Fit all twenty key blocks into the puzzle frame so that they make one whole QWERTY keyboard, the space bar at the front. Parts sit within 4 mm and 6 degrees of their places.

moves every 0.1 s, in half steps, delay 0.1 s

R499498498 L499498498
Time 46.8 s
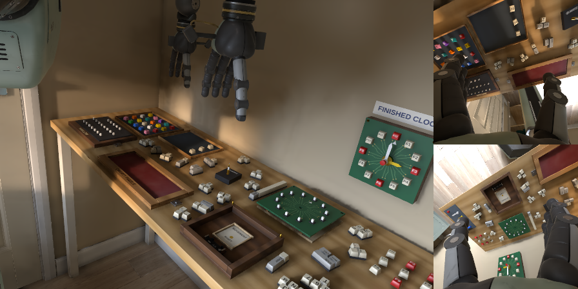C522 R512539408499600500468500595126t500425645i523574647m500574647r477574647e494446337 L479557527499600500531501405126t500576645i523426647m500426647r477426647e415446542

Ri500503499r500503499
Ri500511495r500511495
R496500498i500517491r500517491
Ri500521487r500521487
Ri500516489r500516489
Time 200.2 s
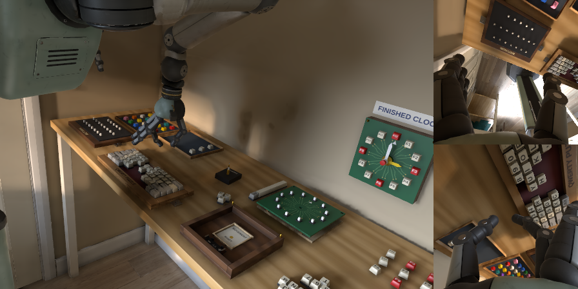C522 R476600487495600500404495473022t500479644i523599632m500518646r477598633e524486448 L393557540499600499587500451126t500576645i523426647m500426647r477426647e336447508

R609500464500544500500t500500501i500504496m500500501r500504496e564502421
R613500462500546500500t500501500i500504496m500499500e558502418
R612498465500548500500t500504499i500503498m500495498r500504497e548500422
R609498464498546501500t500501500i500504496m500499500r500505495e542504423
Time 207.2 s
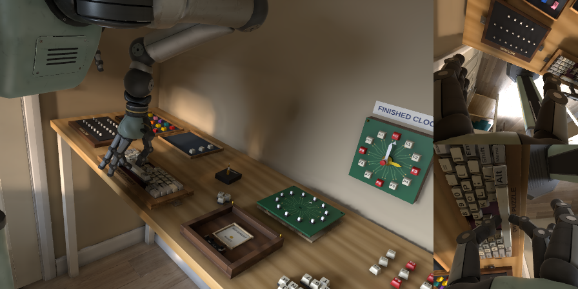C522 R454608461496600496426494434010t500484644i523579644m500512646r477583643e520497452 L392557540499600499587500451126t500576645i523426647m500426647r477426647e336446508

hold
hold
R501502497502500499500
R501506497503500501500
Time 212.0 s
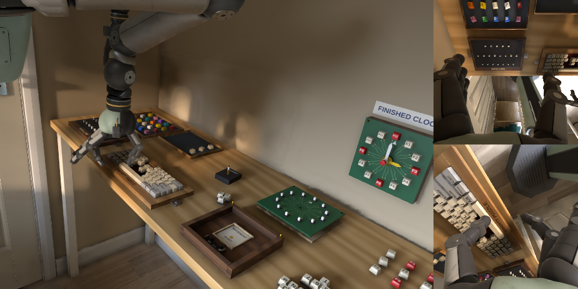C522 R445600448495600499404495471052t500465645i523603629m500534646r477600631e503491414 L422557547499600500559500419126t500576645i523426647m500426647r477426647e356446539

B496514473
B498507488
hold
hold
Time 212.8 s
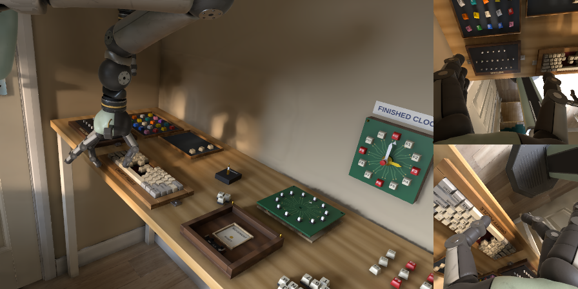C522 R443600446495600500403495478052t500465645i523603629m500534646r477600631e497491407 L427557546499600500554501416126t500576645i523426647m500426647r477426647e362446545

R525498483500514500500
R544496469501526502500
R563496457501538502500
R581498449501548502500
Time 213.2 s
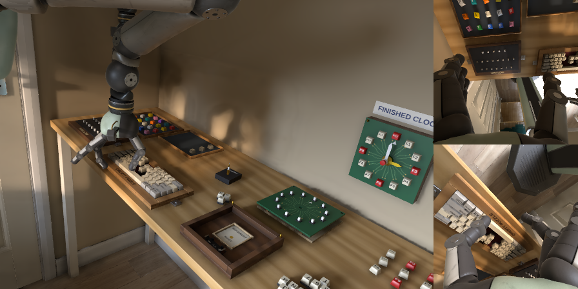C522 R450600442494600501400494492052t500465645i523603629m500534646r477601631e500491399 L427557546499600500554500416126t500576645i523426647m500426647r477426647e362446545

R591498442500554500500
R593498441500556500500e508490385
R596498442501556502500e498492389
R596498442501556502500e491500393
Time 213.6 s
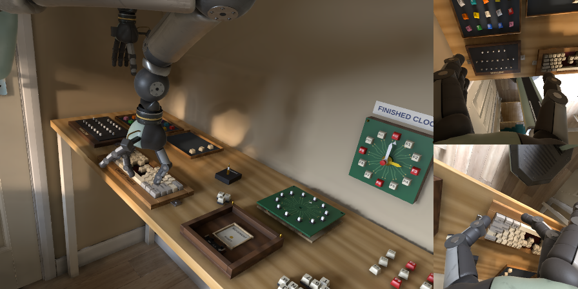C522 R471600431494600503406494533052t500465645i523603629m500534646r477601631e504489375 L427557546499600500554501416126t500576645i523426647m500426647r477426647e362446545

R595498440501556502500e485502406
R593500441500556500500e483504414
R596500442500558500500e480520416
R594498443501556502500e478522429
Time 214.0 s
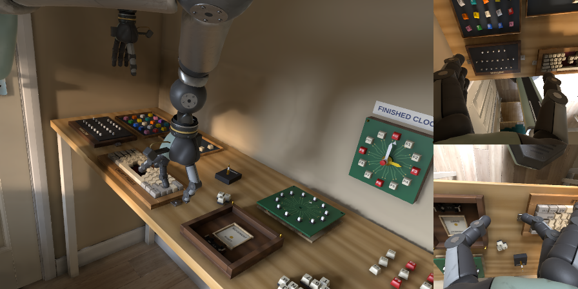C522 R492600418495600506428492569052t500465645i523603629m500534646r477601631e501489352 L427557546499600500554501416126t500576645i523426647m500426647r477426647e362446545

R594498443500556500500
R594498443502556499500
R596498442502556499500
R592498444500556500500
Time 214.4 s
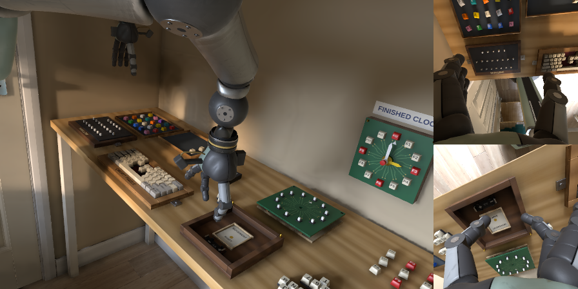C522 R514600406497600509464491593052t500465645i523603629m500534646r477601631e496493338 L428557546499600500554501416126t500576645i523426647m500426647r477426647e362447545

R594498443500558500500e495502491
R594498443502556499500e497502495
R594498443502556499500e501504502
R596500442502556499500e506508510
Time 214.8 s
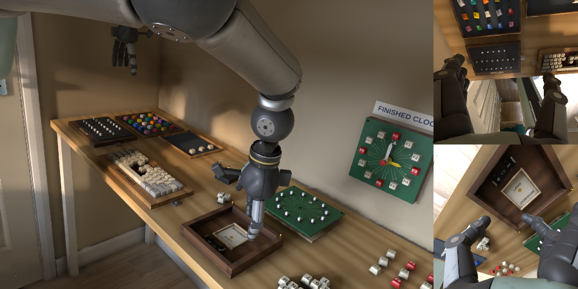C522 R535600394500600510506490599052t500465645i523603629m500534646r477601631e494494334 L428557546499600500554501416126t500576645i523426647m500426647r477426647e362446545

R595502445501556497500e511508522
R590512448501554497500
R586522448501552497500
R574530455501544497500
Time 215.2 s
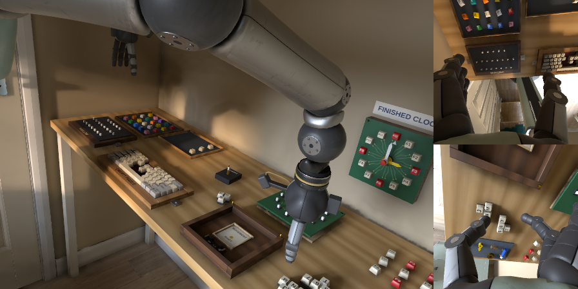C522 R556602382504599510546489588052t500465645i523603629m500534646r477601631e496496337 L428557546499600500554501416126t500576645i523426647m500426647r477426647e362446545

R561534465501536497500
R541530475499526498500
R523522484499516498500
R510508494
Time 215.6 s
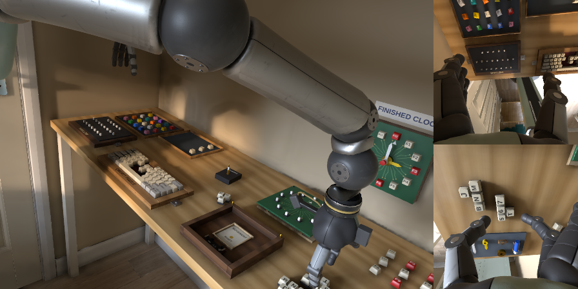C522 R569609375507599509566489574052t500465645i523603629m500534646r477601631e499502346 L428557546499600500554501416126t500576645i523426647m500426647r477426647e362446545

R501500497
hold
R496498500
hold
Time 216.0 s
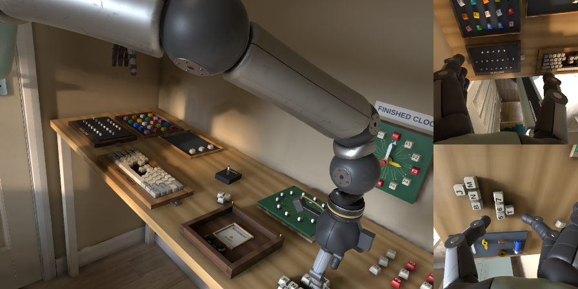C522 R569610375508599508567489573052t500465645i523603629m500534646r477601631e499504348 L427557546499600500554501416126t500576645i523426647m500426647r477426647e362446545

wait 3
R496496500
R494496501
hold
hold
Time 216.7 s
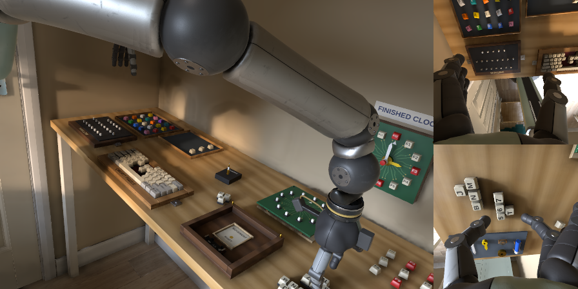C522 R569610375508599508567489573052t500465645i523603629m500534646r477601631e499504348 L428557546499600500554501416126t500576645i523426647m500426647r477426647e362446545

R498496501
hold
R498500501
R498506501
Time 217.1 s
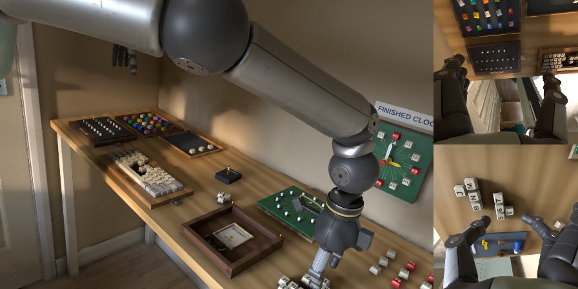C522 R569610375508599508567489573052t500465645i523603629m500534646r477601631e499504348 L428557546499600500554501416126t500576645i523426647m500426647r477426647e362446545

R498514501500502500500
R499522503
R499522503
R500518500
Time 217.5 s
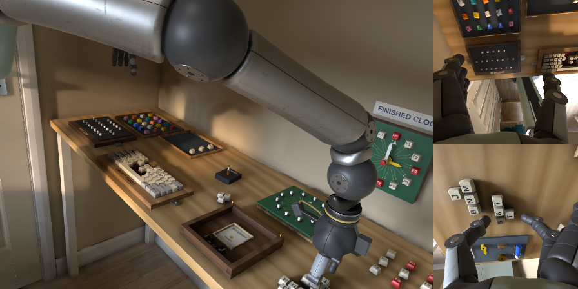C522 R570614376507599508568489573052t500465645i523603629m500534646r477601631e500506350 L428557546499600500554501416126t500576645i523426647m500426647r477426647e362446545

R497512499
hold
hold
hold
Rt500503500m500497500r500502498
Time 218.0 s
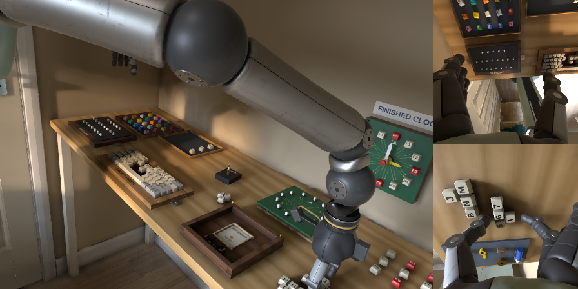C522 R570617375507599508568489573052t500465645i523603629m500534646r477601631e500508351 L428557546499600500554501416126t500576645i523426647m500426647r477426647e362446545

Rt500507500m500493500
Rt500510500m500490500
Rt500512500m500489500
Rt500503499i500499501m500496499
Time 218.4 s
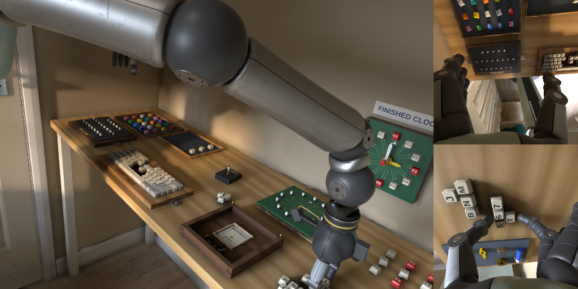C522 R570617375508599508568489573038t500471645i523603629m500527646r477600632e500508351 L428557546499600500554501416126t500576645i523426647m500426647r477426647e362446545

Rt500506499i500496504m500491498r500500499
Rt500508498i500494505m500487496r500497503
Ri500494505r500494505
Rt500509498i500494505r500494504
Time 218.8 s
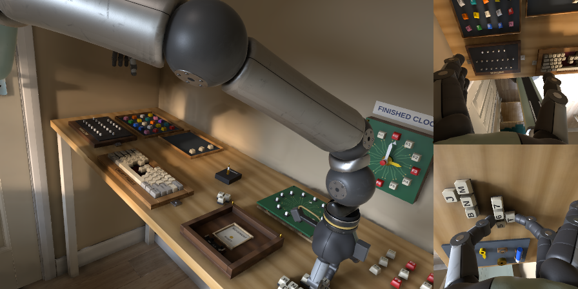C522 R570617375508599508568489573030t500475645i523598633m500522646r477597634e500508351 L428557546499600500554501416126t500576645i523426647m500426647r477426647e362446545

R497496502i500494505r500494504
R497488502i500493505m500488497r500496503
R493478504500498500500r500493504
R482464513500488500500
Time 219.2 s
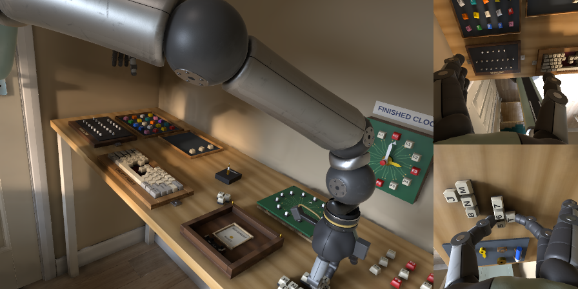C522 R570615376507599508567489573029t500475645i523591639m500522646r477591639e500507351 L428557546499600500554501416126t500576645i523426647m500426647r477426647e362446545

R469454526500478500500i500496502r500497502
R453452542500464500500i500495503r500496502e494458475
R438460556500454500500
R430474566500446500500i500495503r500498501
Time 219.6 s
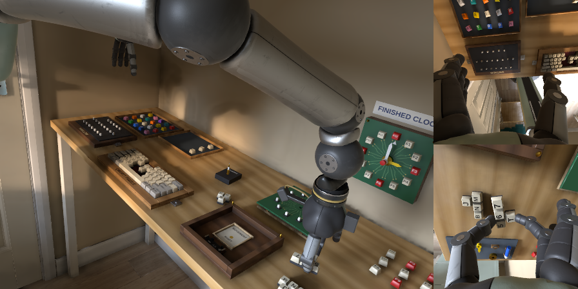C522 R562606383506599510550488586029t500475645i523586642m500522646r477584643e499500345 L428557546499600500554501416126t500576645i523426647m500426647r477426647e362447545

R428486570500442500500r500498501
R427496572501442502500
R427498572499442503500
R427498572498440501500e513486532
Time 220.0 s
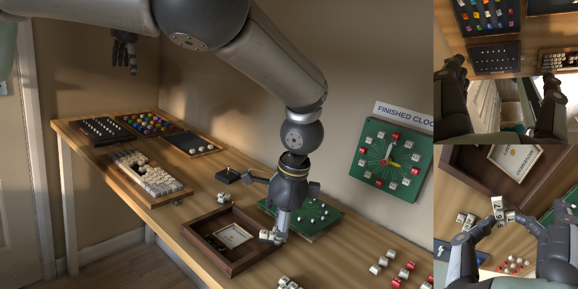C522 R546604398501599512510488599029t500475645i523582644m500522646r477581644e498496342 L428557546499600500554501416126t500576645i523426647m500426647r477426647e362447545

R425498573500440500500
R424498572500440500500
R424500572501440502500
R427498572501442502500
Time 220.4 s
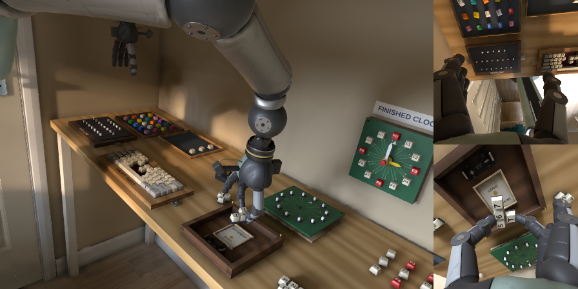C522 R530604414496599510464489593029t500475645i523582644m500522646r477581644e500494349 L427557546499600500554501416126t500576645i523426647m500426647r477426647e362447545

R426498575500440500500e515488563
R427498572500440500500
R425498573500440500500
R426500571500442500500
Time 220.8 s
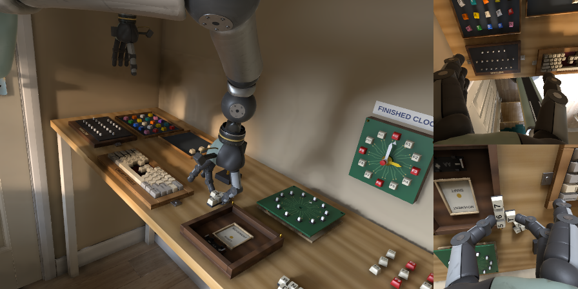C522 R513604430492599508427489567029t500475645i523582644m500522646r477581644e503492361 L428557546499600500553501416126t500576645i523426647m500426647r477426647e362446545

R425498573500440500500e503492590
R427498572498442501500
R427496572500440500500
R425498573501440502500
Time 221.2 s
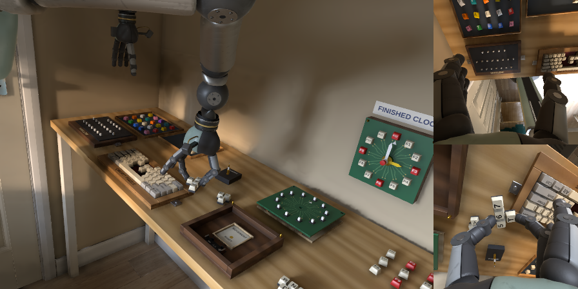C522 R497604446489599503405489529029t500475645i523582644m500522646r477581644e503491378 L427557546499600500554501416126t500576645i523426647m500426647r477426647e362446545

R424498572500440500500
R425498573500440500500e474492604
R425498573500440500500
R429500571500442500500
